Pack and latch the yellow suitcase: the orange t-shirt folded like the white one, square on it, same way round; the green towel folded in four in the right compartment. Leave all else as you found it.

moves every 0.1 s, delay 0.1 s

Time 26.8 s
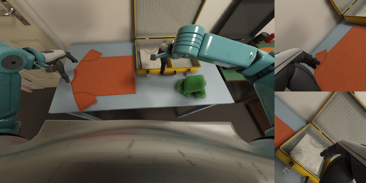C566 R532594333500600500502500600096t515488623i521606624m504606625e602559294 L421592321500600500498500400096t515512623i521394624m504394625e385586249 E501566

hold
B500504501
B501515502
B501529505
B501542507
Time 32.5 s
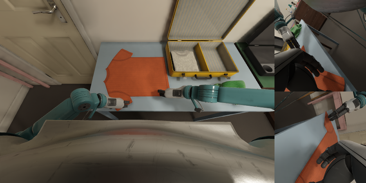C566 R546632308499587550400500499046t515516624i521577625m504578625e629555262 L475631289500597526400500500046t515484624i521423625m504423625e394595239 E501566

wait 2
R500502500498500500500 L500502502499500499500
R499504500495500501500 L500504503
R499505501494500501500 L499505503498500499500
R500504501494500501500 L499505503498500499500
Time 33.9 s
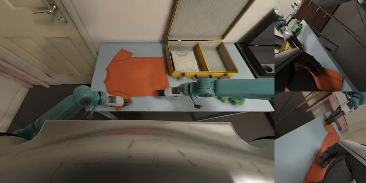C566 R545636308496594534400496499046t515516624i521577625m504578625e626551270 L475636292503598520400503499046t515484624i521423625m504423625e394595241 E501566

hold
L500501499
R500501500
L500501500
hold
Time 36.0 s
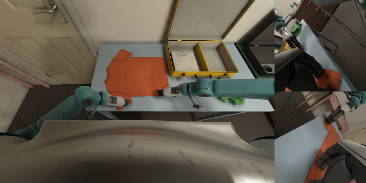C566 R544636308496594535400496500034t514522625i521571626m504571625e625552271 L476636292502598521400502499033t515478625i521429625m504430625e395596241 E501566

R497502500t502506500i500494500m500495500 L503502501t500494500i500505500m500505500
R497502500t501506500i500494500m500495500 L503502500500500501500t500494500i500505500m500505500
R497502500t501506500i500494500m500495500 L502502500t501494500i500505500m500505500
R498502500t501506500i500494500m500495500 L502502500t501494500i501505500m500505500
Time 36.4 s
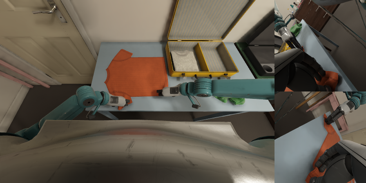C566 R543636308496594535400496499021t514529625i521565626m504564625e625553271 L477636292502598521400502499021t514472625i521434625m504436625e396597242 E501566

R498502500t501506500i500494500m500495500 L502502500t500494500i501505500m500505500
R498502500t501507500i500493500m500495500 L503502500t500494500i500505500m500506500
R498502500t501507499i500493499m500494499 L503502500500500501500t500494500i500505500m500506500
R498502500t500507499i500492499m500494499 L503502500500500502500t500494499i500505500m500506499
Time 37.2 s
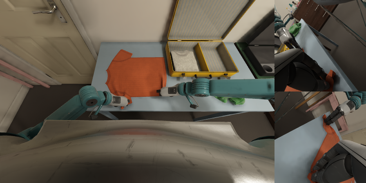C566 R541636308496594535400496499001t514537626i521554626m504553626e624554272 L480636292500598521400501499001t515463626i521446626m504447626e399598242 E501566

Rt502515495i499490497m500495498 L500503500t501488497i500505498m500504498
Rt504528489i499483493m501493495 Lt502473492i499512495m501507496
R501502500t505537483i498477489m501490493 Lt504461485i498518491m501511493
Lt505457481i497521489m501513492
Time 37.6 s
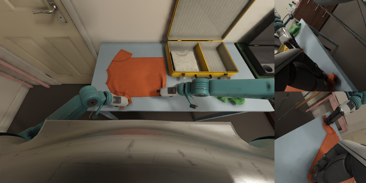C566 R540636308496594535400496499000t514538625i522551626m504551626e624554272 L480636292500598521400500499000t515463627i521450626m504450626e399599243 E501566

Ri495481490 Lm501512493
Lm501511494
hold
Ri497479490 Lt506464483m502506497
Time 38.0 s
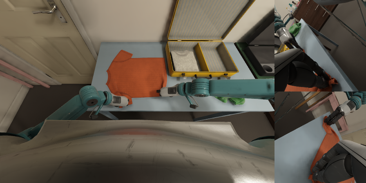C566 R540636308496594534400496499000t512540625i521550625m504552626e624554272 L480636292500598521400500499000t513456625i522448626m503456623e399599243 E501566

Li496522489
Lm501507496
hold
hold
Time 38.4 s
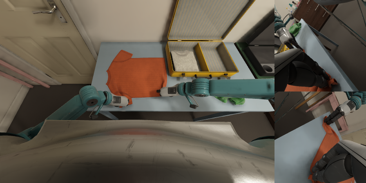C566 R540636308496594535400496499000t513540625i522550626m504551626e624554272 L480636292500598521400501499000t514456625i523448626m505455624e399599243 E501566

hold
R500499500498499498500 L499497500498499501500
R500495501496498496500 L499491500
R499492502495498496500t506532486i497481491m501490495 L500485503498499500500e504502505
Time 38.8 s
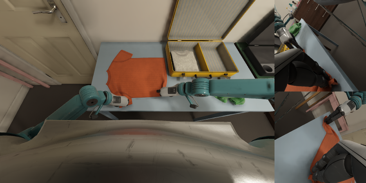C566 R540636308497594534400497499000t513540625i522550626m504552626e624554273 L480635292500598520400500499000t515456625i523448626m507455624e399599243 E501566

R500492502495499498500t505524490i497486494m501492496 L500484504498499500500e504501507
R500492503494500500500t504518494i498490496m501494497 L501483505498500500500e503500511
R500491505494500500500 L500483507498500500500e502500515
R499491506494500500500 L500482509497500500500e503500517
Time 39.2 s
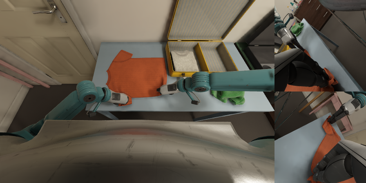C566 R540632309499597525400500498000t511539625i520551626m504553626e621546279 L480628294499598518400500498000t515456625i523448626m507455624e401599248 E501566

R500491506494500499500 L499482511497500500500
R501491508493500499500 L500482514497500500500
R500491508493500500500 L500482516497500499500
R500492510493501500500e496497505 L499483519497500499500
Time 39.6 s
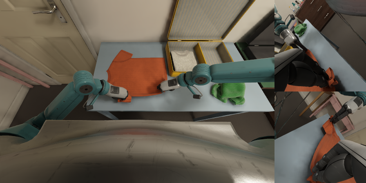C566 R541629311500598518400500497000t512539625i521551626m504553626e619542283 L480621297499599514400500498000t515456625i523448626m507455624e402599254 E501566

R499492511492500500500e497501504 L499484521497500500500
R499492512492500499500e496502505 L500485523497500500500
R499493513492500500500e495504505 L500487525497500500500
R500494513492500500500 L499489527497500500500
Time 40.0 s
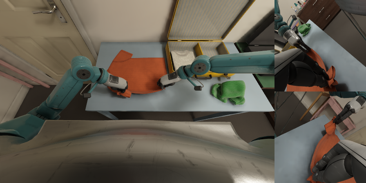C566 R540625315500600507400500497000t512539625i521551626m504553626e618541285 L479615306500600510400500498000t515456625i523448626m507455624e405597264 E501566

R500495514492500500500 L499491528497500500500
R500496515492501500500 L499493529497500500500
R499497516492501500500 L499495529497500500500
R499499516492500499500 L499498530497499500500
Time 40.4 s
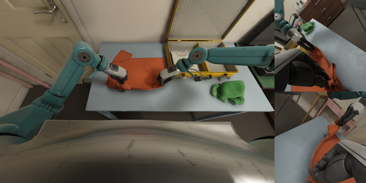C566 R540623321500600495400500498000t512539625i521551626m504553626e614543288 L479611317500600505400500498000t515456625i523448626m507455624e409594274 E501566

R499500515492500499500 L499500530497499500500
R500501515493500500500 L499503529497500500500
R500502514493500500500 L499505526498500500500
R500502508 L500504517499500500500
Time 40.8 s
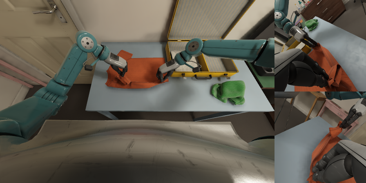C566 R540623327500598483400500498000t512539625i521551626m504553626e608547293 L479611331500600500400500498000t515456625i523448626m507455624e414589283 E501566

R499500503
R500500500500500500500
hold
hold
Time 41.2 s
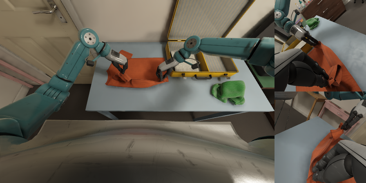C566 R540623329500598480400500498000t512539625i521551626m504553626e607547294 L479612334500600499400500498000t515456625i523448626m507455624e415589285 E501566

hold
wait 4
R500501501498500500500 L499501502499500500500
R500502503497500500500 L499503505498500500500
R501504506495500500500 L499506508497500500500
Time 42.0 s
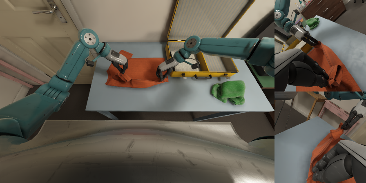C566 R540623329500598479400500498000t512539625i521551626m504553626e606547294 L479612334500600499400500498000t515456625i523448626m507455624e415589285 E501566

R501505508493500500500 L499509509497500500500
R501507510491500499500 L498513512497500500500
R501508510490500499500t505520493i499488495m500492496 L497516514496500499500
R501510510490500500500 L497518515496500499500
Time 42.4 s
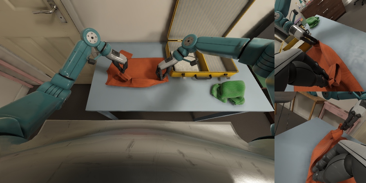C566 R540625331501595470400500498000t512539625i521551626m504553626e601550297 L478615338500600494400500498000t515456625i523448626m507455624e417588287 E501566

R501511509491500500500t505524491i498486494m501491496 L498519515496500500500
R501511508492500499500t505526489i497485493m501490495 L498521514497500500500
R501511506492500499500t506529487i497483492m501489494 L498522513497500500500
R500510505493500500500t505522492i498487495m501492496 L498520512497500500500
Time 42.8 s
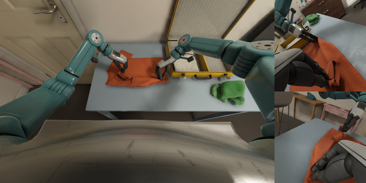C566 R541630335501590456400500498000t512540625i523550626m503552626e588558302 L477625344501599488400500498000t515456625i523448626m507455624e422586291 E501566

R500509504495500500500t504518494i497490496m502493497 L499517510
R500507503496500499500 L499513507499500500500
R500504502t504519494i497490496 L499510505499500500500
R500502501499500500500m500492496
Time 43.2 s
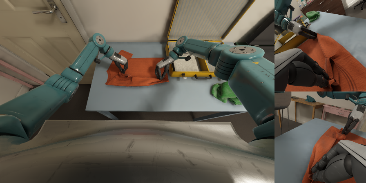C566 R541633336501586450400500498000t512540625i522550625m504553627e580562303 L477631348501599485400500498000t515456625i523448626m507455624e425585293 E501566

hold
R500501500
hold
hold
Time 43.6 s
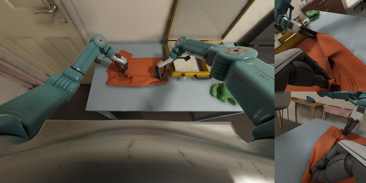C566 R541633336501586449400500498000t512540625i522550626m503553627e578562304 L477632348501599484400500498000t515456625i523448626m507455624e426584293 E501566

hold
R500499499501500500500 L500496498
R500497497503500500500 L500492495501500500500
R501494494505500500500 L499487491503500500500
R500492491507500500500 L499483486504500500500
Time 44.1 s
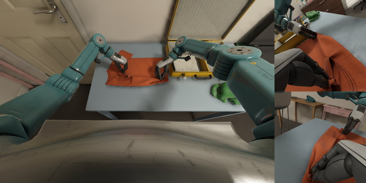C566 R541633336501587450400500498000t512540625i522550626m503553627e582561303 L477630347501599485400500498000t515456625i523448626m507455624e425585292 E501566

R499490488509500500500 L499479482504500500500
R499490486510500501500 L499478478505500500500
R500490484511500501500 L499479476506500500500
R499492483512500501500 L500482474506500500500
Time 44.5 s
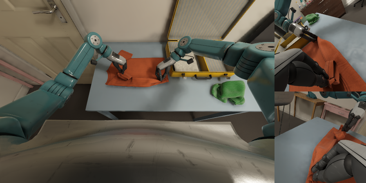C566 R541630332501592462400500498000t512540625i522550626m503553627e596555299 L476622341500600492400500498000t515456625i523448626m507455624e418588287 E501566

R499494482512500501500 L500485473506500500500
R499496482512500501500 L500489472506500500500
R499497482512500500500 L499494471505500500500e487510479
R499498482512500501500 L499498470505500501500e488510477
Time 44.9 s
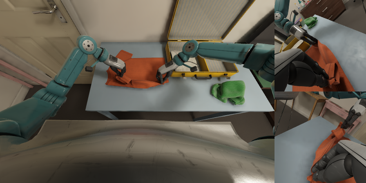C566 R541627325501598478400500498000t512540625i522550626m503553627e608550292 L476616330500600502400500498000t515456625i523448626m507455624e411591279 E501566

R500501482511500501500 L500503469505500500500
R500503482511500502500 L501506469505500500500
R500506482510500501500 L501511469504500500500
R501508483509500501500 L501513470504501500500
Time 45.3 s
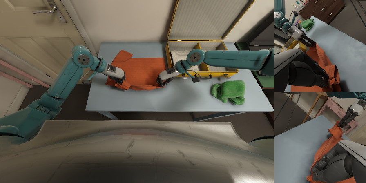C566 R540627319499600495400499498000t512540625i522550626m503553627e615548286 L476616317500600509400500497000t515456625i523447626m507455624e405595268 E501566

R501509485509500501500e509496491 L501516472504500500500
R502510485508500501500 L502518473504500500500
R502510487508500501500 L502520474503500500500
R501511487507500501500 L502520475503500500500
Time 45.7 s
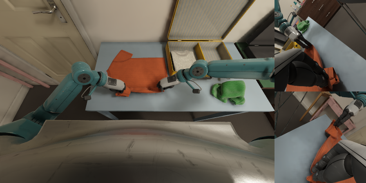C566 R541631312498600510400498498000t512540625i522550626m503553627e620547281 L476624304500599516400500498000t515456625i523447626m507455624e400597253 E501566

R501510488507500501500 L501519478503500500500
R501509490506500500500 L501517481
R501506493504500500500 L501513486502501500500
R500504496503500500500 L501509491
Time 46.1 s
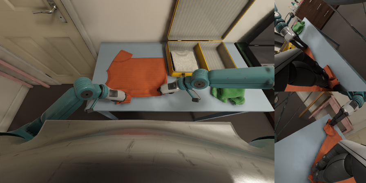C566 R541635308497598519400498498000t512540625i522550626m503553627e622549278 L477631295500598519400501498000t515455625i523447626m507455624e398598244 E501566

R500502498 L500505495
hold
hold
hold
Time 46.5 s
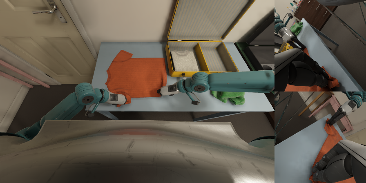C566 R541636307497598521400498498000t512540625i522550626m503553627e622550277 L477633294500598520400500498000t516455625i523446627m507455624e398598243 E501566

hold
R502501500
R503501500t504511497i499497499m501499498
R503501500t504493499i500513501m501512499
R503501500t504482500i500524501m501525501
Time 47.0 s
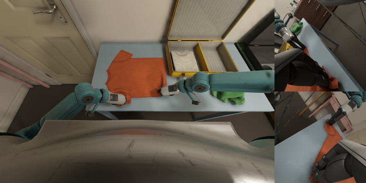C566 R542636307497598521400498498000t512540625i522552626m504554626e622550276 L477633294500598520400500498000t516455625i523446627m507455624e398598243 E501566

R503501500t503475499i499525499m500521499
R503501501t501477499i499521498m500513499
R503501501t501483498i499514497
R503500500t501489498i500504499m500501500
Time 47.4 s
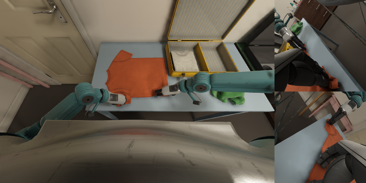C566 R543636307497598521400498498047t515516624i521578625m504577625e623550276 L477633294500598520400500498000t516455625i523446627m507455624e398598243 E501566

R503500500i500498501
R503500500t500499500i500499501
R503500501t500515500i500493500m500496499
R503500500t501528497i500486498m500492498
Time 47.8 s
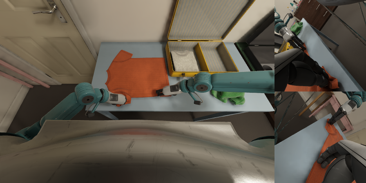C566 R544636307497598521400498498054t516509623i521580625m504577625e623549275 L477633294500598520400500498000t516455625i523446627m507455624e398598243 E501566

R503501500t502533494i500482497m500490497
R503501500t501522495m500491498
R503500500t500505500i500495500m500494500
R503500500t499495503i500501501m500496501
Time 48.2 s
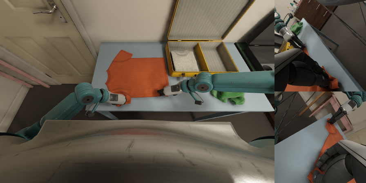C566 R545636307497598521400498498007t517542618i521562622m504566623e624548275 L477633294500598520400500498000t516455625i523446627m507455624e398598243 E501566

R502500500t499492504i500503502
Rt499494503i500502501m500498501
Rt500495502m500498501
Rt500497501i500500501
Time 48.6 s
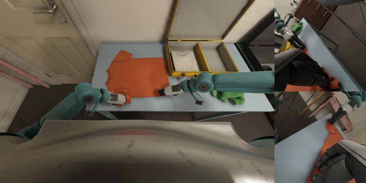C566 R546636307497598521400498498015t515534623i521564624m504563624e624548274 L477633294500598520400500498000t516455625i523446627m507455624e398598243 E501566

Rt500497501
hold
Rt500505499i500497499m500497500
R499500500t501516495i500490497m500494498
R498500500t503525490i500484494m500491496
Rt503523490i500485494m500491496
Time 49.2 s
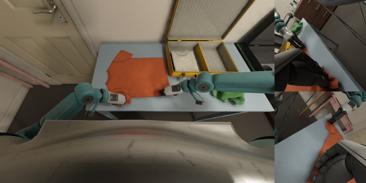C566 R546636307497598521400498498007t516537622i521560624m504559624e624548274 L477633294500598520400500498000t516455625i523446627m507455624e398598243 E501566

R498501500
R498501500i499487495m501495499
R498500500t502517492i498486495m501495499
R498500500t502518492
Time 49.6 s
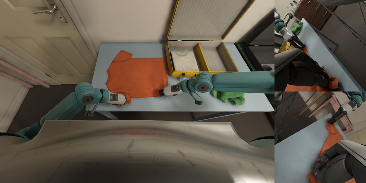C566 R545636307497598521400498498000t517544620i522557623m504553622e624549275 L477633294500598520400500498000t516455625i523446627m507455624e398598243 E501566

Rt502519491i499485494m500494498
Ri500484494
Rt502520490i499483493m500493497
hold
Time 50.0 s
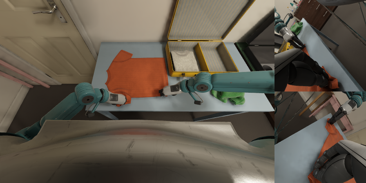C566 R545636307497598521400498498000t517544621i521556624m504551623e623549275 L477633294500598520400500498000t516455625i523446627m507455624e398598243 E501566

Rt502521490
hold
Ri501483493m501494498
hold
Ri500482492m501493497
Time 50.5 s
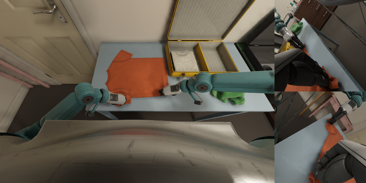C566 R545636307497598521400498498000t516544621i520557624m504551623e623549275 L477633294500598520400500498000t516455625i523446627m507455624e398598243 E501566

Rt502522489
hold
hold
R500499501499500500500i500482492 L500497503
R500497503497500500500 L499494506499499501500
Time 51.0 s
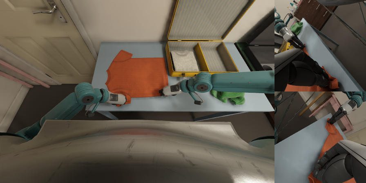C566 R545636307497598521400498498000t516544621i520556624m504551623e623549275 L477633294500598520400500498000t516455625i523446627m507455624e398598243 E501566

R500495506496500499500m501493496 L498491511497499500500
R499493508494500499500 L498488514496500500500e505501517
R500492510493500499500m500494497 L497485518495500500500e506500522
R500491511492499499500t501522489 L497484520494500500500e507499526
